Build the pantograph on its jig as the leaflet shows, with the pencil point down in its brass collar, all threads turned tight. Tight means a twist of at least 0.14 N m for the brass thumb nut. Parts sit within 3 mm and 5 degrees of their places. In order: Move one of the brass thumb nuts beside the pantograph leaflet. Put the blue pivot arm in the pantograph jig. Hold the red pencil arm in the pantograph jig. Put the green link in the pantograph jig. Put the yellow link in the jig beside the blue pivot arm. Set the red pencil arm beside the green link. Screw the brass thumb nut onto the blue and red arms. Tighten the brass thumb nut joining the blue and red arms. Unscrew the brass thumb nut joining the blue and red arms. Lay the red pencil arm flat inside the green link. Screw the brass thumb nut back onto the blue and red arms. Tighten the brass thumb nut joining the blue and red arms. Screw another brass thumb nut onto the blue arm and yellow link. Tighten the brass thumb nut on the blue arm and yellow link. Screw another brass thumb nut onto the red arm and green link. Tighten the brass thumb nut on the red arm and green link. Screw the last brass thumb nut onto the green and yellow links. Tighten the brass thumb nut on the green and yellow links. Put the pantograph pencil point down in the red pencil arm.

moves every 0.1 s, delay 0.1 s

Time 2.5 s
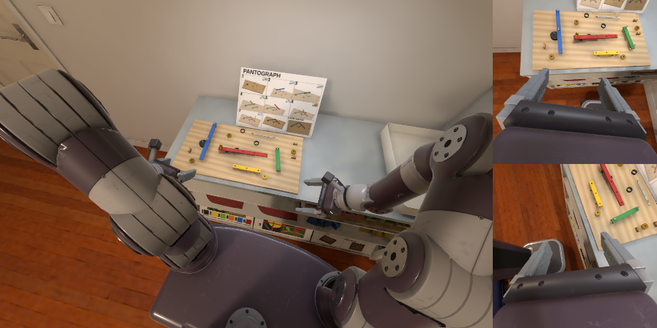C557 R547658320441573533536487593094e575549286 L442647343525573563591504458094e445540292 E519557

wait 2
L505505508496499499493
L509512519491497498500
L514518531486496498500
L518522539483494499492
L520525545483492501500
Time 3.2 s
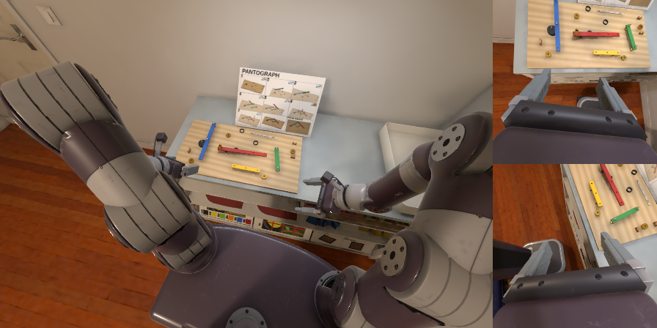C557 R546658320441573533535487593094e575549287 L444652350525580555592498462087e446541300 E519557

L520526547485490503493
L519525548488488505500
L519524548492487507493
L519523549496486509500
L519523551499485509492
